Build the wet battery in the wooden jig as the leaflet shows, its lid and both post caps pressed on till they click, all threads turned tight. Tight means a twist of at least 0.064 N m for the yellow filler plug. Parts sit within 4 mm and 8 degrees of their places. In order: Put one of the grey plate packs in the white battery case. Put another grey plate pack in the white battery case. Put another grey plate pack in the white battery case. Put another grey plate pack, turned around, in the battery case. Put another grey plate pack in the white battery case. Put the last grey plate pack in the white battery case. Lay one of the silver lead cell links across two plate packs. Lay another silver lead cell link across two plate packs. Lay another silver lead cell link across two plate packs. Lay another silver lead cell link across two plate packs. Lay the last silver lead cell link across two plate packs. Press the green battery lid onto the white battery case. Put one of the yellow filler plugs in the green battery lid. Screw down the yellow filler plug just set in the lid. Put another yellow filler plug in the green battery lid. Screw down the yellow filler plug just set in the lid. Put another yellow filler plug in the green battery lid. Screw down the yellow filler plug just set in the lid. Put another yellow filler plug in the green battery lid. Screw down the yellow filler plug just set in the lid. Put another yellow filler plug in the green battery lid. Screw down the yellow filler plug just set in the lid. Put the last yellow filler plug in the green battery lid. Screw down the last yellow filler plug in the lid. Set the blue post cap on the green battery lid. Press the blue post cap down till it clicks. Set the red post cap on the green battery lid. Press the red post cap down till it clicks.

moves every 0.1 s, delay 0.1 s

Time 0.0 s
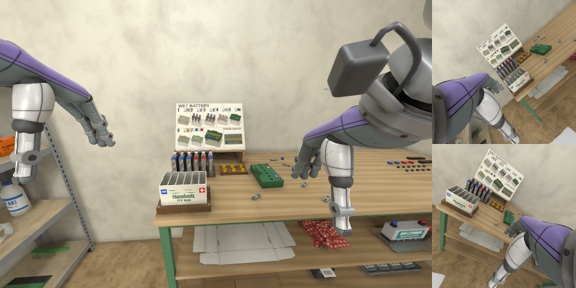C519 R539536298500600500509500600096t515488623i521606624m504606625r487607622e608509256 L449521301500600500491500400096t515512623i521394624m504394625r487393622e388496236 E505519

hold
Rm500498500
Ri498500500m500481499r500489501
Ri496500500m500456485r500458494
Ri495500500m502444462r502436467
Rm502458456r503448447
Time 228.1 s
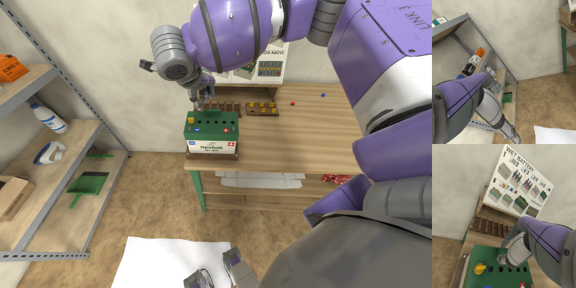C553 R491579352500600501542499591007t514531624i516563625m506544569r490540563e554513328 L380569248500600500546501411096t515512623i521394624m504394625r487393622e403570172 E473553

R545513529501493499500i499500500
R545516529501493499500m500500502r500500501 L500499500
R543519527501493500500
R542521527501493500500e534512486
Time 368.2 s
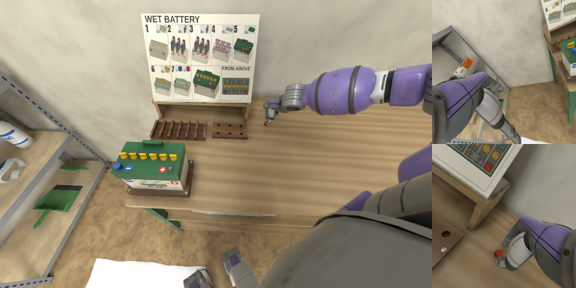C553 R561621375500600500505500600015t515526624i515568626m507543574r490540566e603532303 L381569248500600500546500411096t515512623i521394624m504394625r487393622e403570171 E473553

hold
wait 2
R501505501
R501509502
R501511502
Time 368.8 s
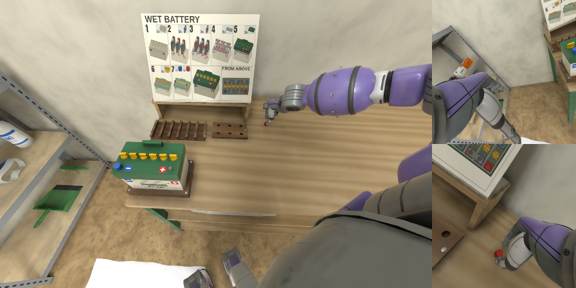C553 R561622375500600500505500600015t515526624i515568626m507543574r490540566e603533304 L381569248500600500546500411096t515512623i521394624m504394625r487393622e403570171 E473553

R500510501
R500507500
hold
hold
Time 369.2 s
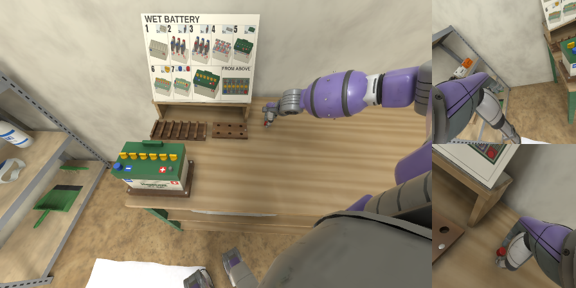C553 R562626376500600500505500600015t515526624i515568626m507543574r490540566e601534305 L381569248500600500546500411096t515512623i521394624m504394625r487393622e403570171 E473553

hold
Rt500504500i501494500
hold
Ri500494500
Rt499503500i500494500
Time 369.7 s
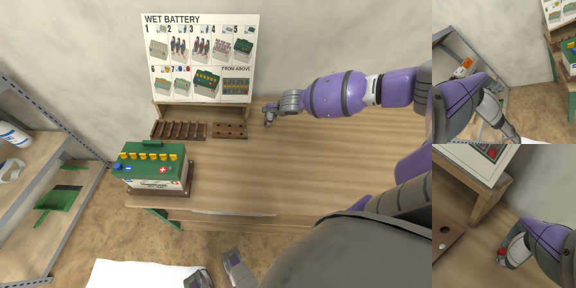C553 R561626376500600500505500600009t516529624i516563626m507543574r490540566e601534305 L381569248500600500546500411096t515512623i521394624m504394625r487393622e403570171 E473553

Rt499503500i500494500
Ri501494500
Rt501503499i501496498
Rt501508498i501492497m500500498r500501498
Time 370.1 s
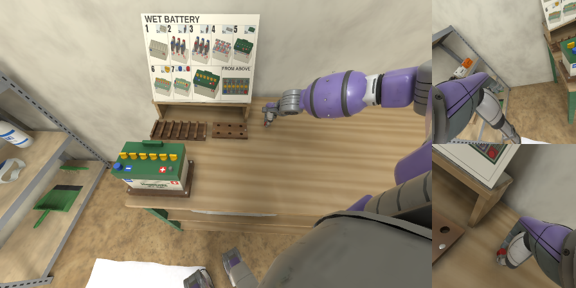C553 R561626376500600500505500600007t515530624i516559626m507543574r490540566e601534305 L381569248500600500546500411096t515512623i521394624m504394625r487393622e403570171 E473553

Rt502513496i502488495m500500497r500500497
Rm500500497
Rt502513497i502488496m500500497r500500497
Rm500500497r500500497
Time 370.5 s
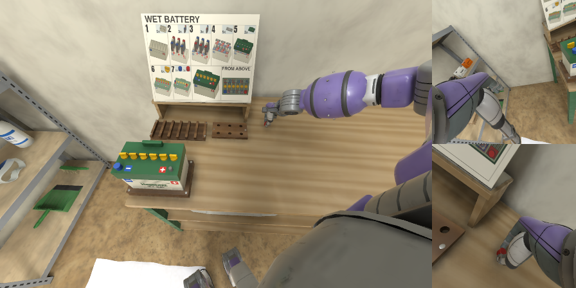C553 R561626376500600500505500600005t515531624i516558625m507543571r490540563e601534305 L381569248500600500546500411096t515512623i521394624m504394625r487393622e403570171 E473553

Rm500500497
Rm500500497r500501497
R500498500
R500494500m500500497r500501497
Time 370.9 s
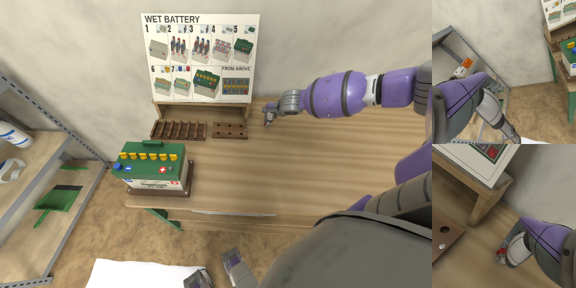C553 R561626376500600500505500600005t515532624i516559625m507544567r490541560e601534305 L381569248500600500546500411096t515512623i521394624m504394625r487393622e403570171 E473553

R497487497
R491480492m500500497r500501498
R483476485
R474475478
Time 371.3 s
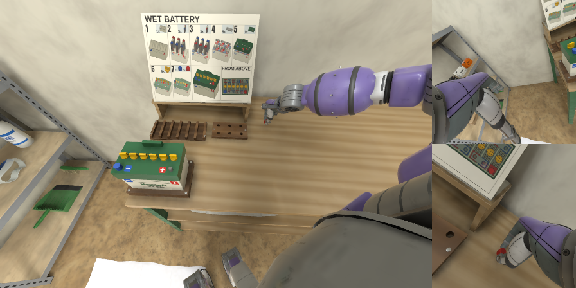C553 R559619374500600500505500600005t515532624i516559625m507544564r490542557e603533303 L381569248500600500546500411096t515512623i521394624m504394625r487393622e403570171 E473553

R467476472m500501499r500501499
R463480469
R462483468e492495509
R460484467
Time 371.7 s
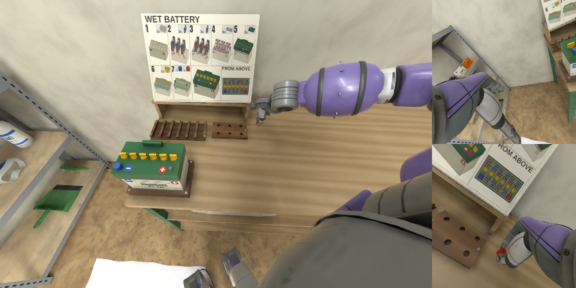C553 R544610361500600501505499600005t515532624i516559625m507545563r490543556e604531302 L381569248500600500546500411096t515512623i521394624m504394625r487393622e403570171 E473553

R460484468
R459484468
R459483469
R459483469e469493525
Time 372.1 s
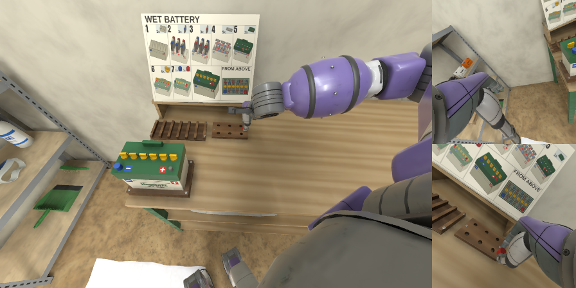C553 R527603348500600501505499600005t515532624i516559625m507545563r490543556e598530309 L381570248500600500546500411096t515512623i521394624m504394625r487393622e403570171 E473553

R460484469e462492526
R459484469e456493526
R460484469e453493524
R460484468e447493521
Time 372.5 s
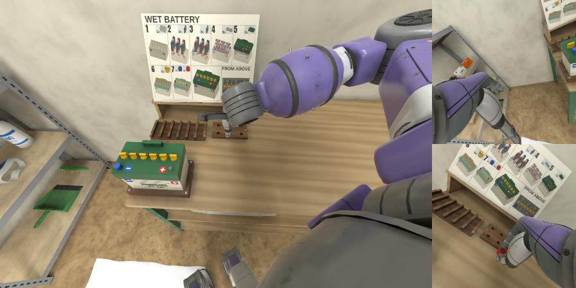C553 R509596334500600500505500600005t515532624i516559625m507545563r490543556e583527320 L381570248500600500546500411096t515512623i521394624m504394625r487393622e403570171 E473553

R460483467e444493518
R461483467e442493513
R461483465e438487509
R461483464e435473502
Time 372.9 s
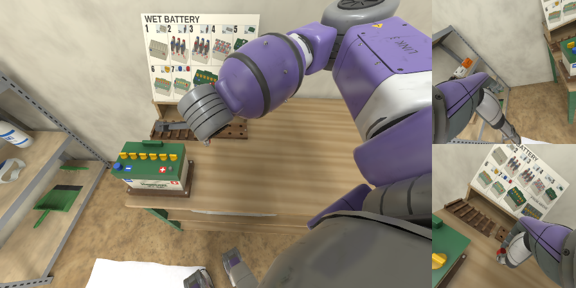C553 R492588320500600500505500600005t515532624i516559625m507545563r490543556e559524328 L381569248500600500546500411096t515512623i521394624m504394625r487393622e403570171 E473553

R464485465e437468495
R467486466e441468488
R472489468e450474486
R478492474e461480485
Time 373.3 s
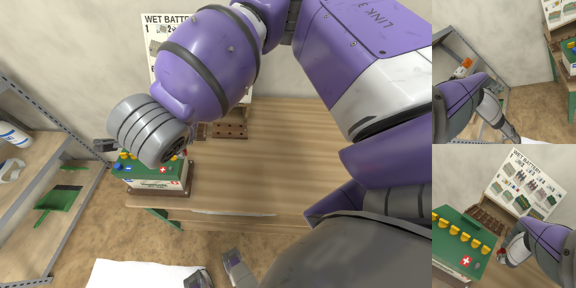C553 R478582305500600501505499600005t515532624i516559625m507545563r490543556e532512327 L381570248500600500546500411096t515512623i521394624m504394625r487393622e403570171 E473553

R483498481e471487487
R488504488e480497492
R493508493e488504497
R497509496
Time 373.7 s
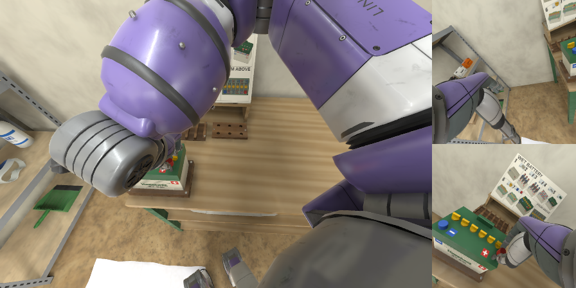C553 R471582298500600500505500600005t515532624i516559625m507545563r490543556e519506322 L381570248500600500546500411096t515512623i521394624m504394625r487393622e403570171 E473553

R498505498500500500500
hold
R500501500
hold
